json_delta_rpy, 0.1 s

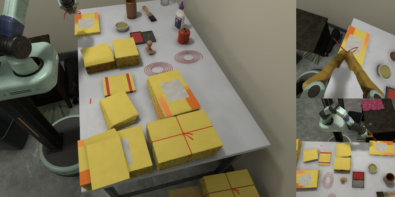R 223 424 172, -9 65 -75, 99 13 0, 1. Camera 404 -657 717, 13 58 -80, 97 -23 0

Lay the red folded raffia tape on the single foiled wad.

{"arm": {"position": {"x": 6.4, "y": 2.3, "z": -16.6}, "rotation": {"roll": 0.0, "pitch": 0.0, "yaw": 1.1}, "grip": 0.00}}
